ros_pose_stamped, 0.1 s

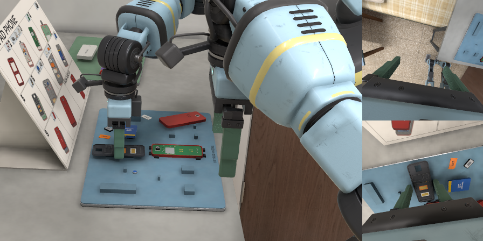R 549 -123 831, -1 0 -100, 5 -100 0, 54. L 382 300 1076, 0 0 -100, 0 -100 0, 110. Base. Camera 479 1017 1467, -5 -89 -45, -100 2 6
right_pose: {position: {x: 0.5489, y: -0.1231, z: 0.8313}, orientation: {x: 1.000, y: 0.026, z: -0.004, w: 0.002}}
right_gripper: {position: 0.0544}
left_pose: {position: {x: 0.3817, y: 0.3005, z: 1.0759}, orientation: {x: 1.000, y: -0.001, z: 0.000, w: 0.001}}
left_gripper: {position: 0.1100}
base: {forward: 0.0000, left: 0.0000, turn_left: 0.000}

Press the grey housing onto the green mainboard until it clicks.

right_pose: {position: {x: 0.5490, y: -0.1226, z: 0.8312}, orientation: {x: 1.000, y: 0.028, z: -0.004, w: 0.002}}
base: {forward: -0.0001, left: -0.0001, turn_left: 0.000}
